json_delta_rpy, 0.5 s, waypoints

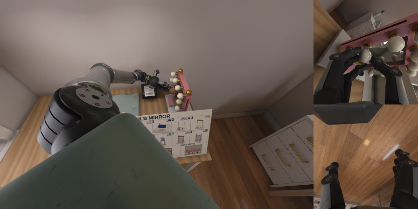R 92 -351 411, 0 -12 -99, 100 4 -1, 126, tips 0 -79 143, 23 77 145, 0 78 144, -23 78 145. L 578 470 904, 53 -80 -29, -23 -47 85, 22, tips 0 18 144, 23 -17 147, 0 -22 147, -23 2 143. Base. Head 49 53. Camera 103 57 1526, 40 45 -80, 75 -66 0

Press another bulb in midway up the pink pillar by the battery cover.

{"right": {"position": {"x": -0.1, "y": 0.0, "z": 0.1}, "rotation": {"roll": 0.0, "pitch": -0.1, "yaw": 0.0}, "thumb": {"thumb_x": 0.0, "thumb_y": -0.6, "thumb_z": -0.8}, "index": {"index_x": 0.0, "index_y": -0.1, "index_z": 0.3}, "middle": {"middle_x": 0.0, "middle_y": 0.1, "middle_z": -0.1}, "ring": {"ring_x": 0.0, "ring_y": -0.1, "ring_z": 0.1}}, "left": {"position": {"x": 6.6, "y": -4.1, "z": -0.4}, "rotation": {"roll": -0.1, "pitch": 0.0, "yaw": 0.0}, "grip": 0.06, "thumb": {"thumb_x": 0.0, "thumb_y": -13.7, "thumb_z": -5.3}, "index": {"index_x": 0.0, "index_y": 11.7, "index_z": -4.1}, "middle": {"middle_x": 0.0, "middle_y": 11.3, "middle_z": -3.0}, "ring": {"ring_x": 0.0, "ring_y": 0.2, "ring_z": -0.4}}, "head": {"pan": -0.1, "tilt": 0.0}}
